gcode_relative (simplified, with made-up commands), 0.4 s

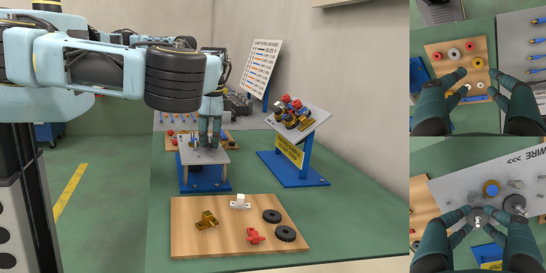R 446 -41 113, 0 0 -100, 27 96 0, 18, tips 19 -17 129, 19 17 129, -19 17 130, -19 -17 130. L 406 313 137, 0 0 -100, 16 99 0, 36, tips 19 26 131, 19 -26 131, -19 -26 131, -19 26 131. Base. Camera 308 -759 392, 16 93 -34, 99 -16 3

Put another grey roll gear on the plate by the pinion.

T1 G91 G1 X0.0 Y-0.6 Z-8.4 A0.0 B0.0 C0.0 S3.5
T2 G91 G1 X0.0 Y0.0 Z0.0 A0.0 B0.0 C0.0 S35.7
